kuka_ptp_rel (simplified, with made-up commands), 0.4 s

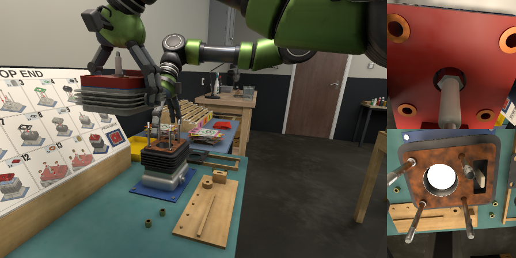R joints -10 15 78 40 -88 97, 548 -65 188, 0 0 -100, 7 -100 0, 126, tips 0 -80 143, 12 78 144, -12 79 144. L joints -12 2 115 -10 -77 -165, 520 152 305, 0 0 -100, 100 7 0, 105, tips 0 60 145, 12 -62 147, -12 -62 147. Torso joints 844. Base. Camera 252 468 354, 35 -90 -27, -93 -37 4

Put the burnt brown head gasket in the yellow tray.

R: PTP_REL {A1 0.06, A2 0.23, A3 -0.47, A4 0.15, A5 -0.23, A6 -0.50}
R: GRIP(125.6)
L: GRIP(90.4)
